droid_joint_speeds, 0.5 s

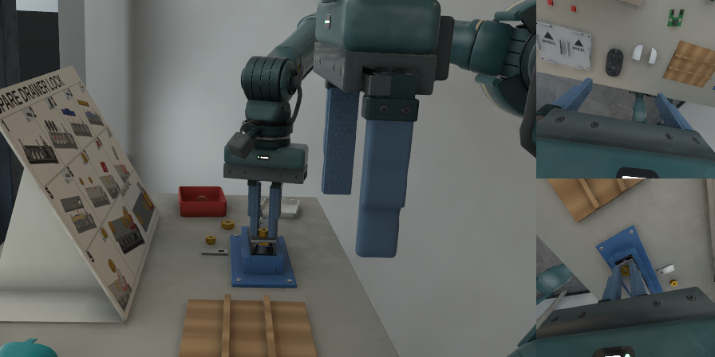R joints 100 34 -111 101 -83 74 168, 456 -137 71, -1 1 -100, 97 -25 -1, 15. L joints -30 128 35 99 121 -84 28, 438 342 253, 0 0 -100, 0 -100 0, 110. Torso joints 345. Base. Camera 521 709 360, -8 -97 -25, -100 7 5

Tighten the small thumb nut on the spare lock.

[0.03, -0.01, -0.04, 0.00, 0.02, -0.02, -0.23, 0.73, 0.00, 0.00, 0.00, 0.00, 0.00, 0.00, 0.00, 0.00, 0.001, 0.000, 0.000, 0.000]
